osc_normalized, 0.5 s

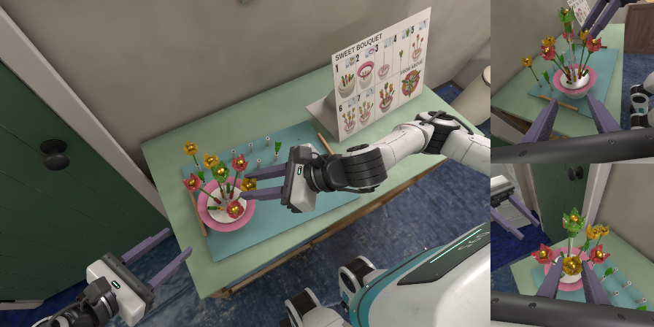R 432 190 217, 47 59 -66, 76 -65 -3, 37. L 404 396 167, 37 -74 -56, -90 -44 0, 60. Camera 224 293 765, 43 -20 -88, -46 -89 -2

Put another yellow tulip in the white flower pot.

[-0.002, 0.002, -0.004, 0.005, 0.002, 0.001, 0.22, 0.000, 0.000, 0.000, 0.000, 0.000, 0.000, 0.06]
